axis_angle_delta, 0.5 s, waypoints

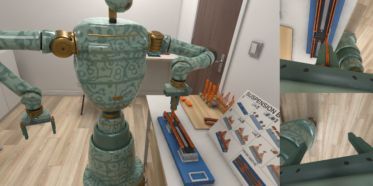R 152 -398 790, 0 0 -100, 0 -100 0, 110. L 359 223 941, 0 0 -100, -26 -97 0, 6. Base. Camera 965 -249 1376, -81 38 -44, 40 92 5

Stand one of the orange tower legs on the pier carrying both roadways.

right position: 0.0 0.0 0.0
left position: 0.0 0.0 -0.6; gripper: 0.6
base: 0.0 0.0 0.0
